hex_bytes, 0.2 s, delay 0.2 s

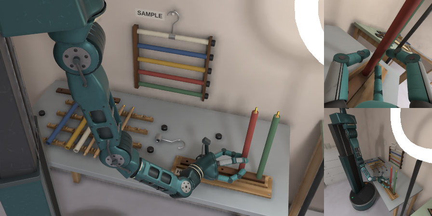R 293 948 839, 99 0 17, 17 1 -99, 43, tips 0 -29 153, 26 15 153, -26 15 153. Base. Camera 1759, 1 64 76, 100 -2 0

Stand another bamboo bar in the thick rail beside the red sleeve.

82979968C8AA7607C2B67800800800800800800800800800800800800
